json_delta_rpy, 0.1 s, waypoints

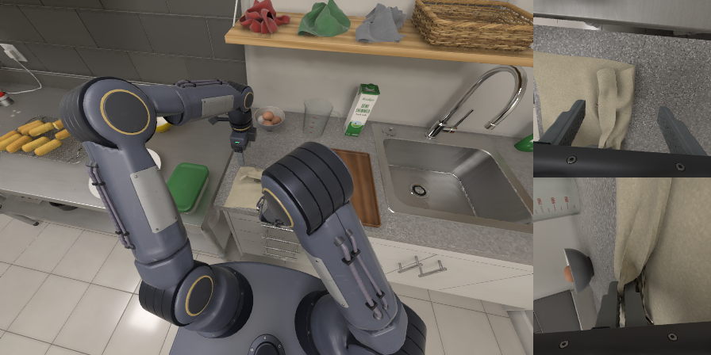R 489 63 37, 89 8 -44, -44 0 -90, 5. L 509 190 119, 0 0 -100, 100 1 0, 82. Base. Head 11 54. Camera 45 16 636, 58 12 -81, 20 -98 0

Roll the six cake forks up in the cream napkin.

{"right": {"position": {"x": 0.0, "y": -0.3, "z": 0.7}, "rotation": {"roll": -0.1, "pitch": -0.8, "yaw": 0.0}}, "left": {"position": {"x": 0.3, "y": -0.5, "z": 0.0}}, "base": {"forward": 0.4, "left": -0.6, "turn_left": 0.0}}
